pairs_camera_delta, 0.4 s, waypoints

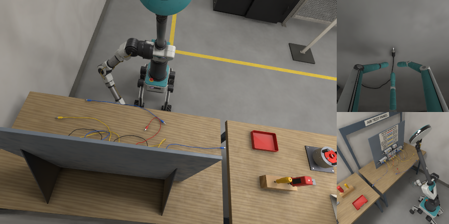R -550 165 1952, -23 70 68, 69 61 -39, 30, tips 0 -22 200, 19 11 200, -18 11 199. Base. Camera 1964, 13 -44 -89

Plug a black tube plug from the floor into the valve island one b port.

position x=-2 y=+16 z=+38 rotation rx=+0.0 ry=+0.3 rz=+0.4 grip=+1 index index_x=+0 index_y=+0 index_z=+0 middle middle_x=-1 middle_y=+1 middle_z=+0 | base forward=+0 left=+0 turn_left=+0.0
